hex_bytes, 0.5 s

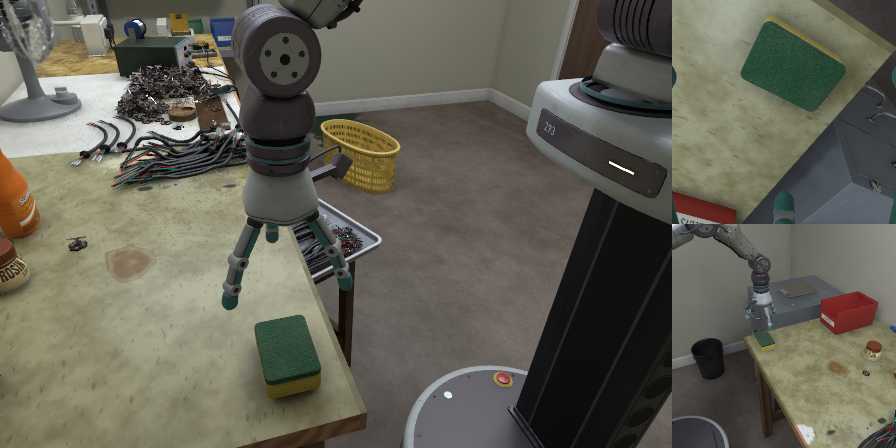R -54 315 395, -2 100 -1, 28 0 -96, 119, tips 0 -69 123, 60 35 123, -60 35 123. Camera 454, 1 54 84, 100 -1 0

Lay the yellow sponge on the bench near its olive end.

done
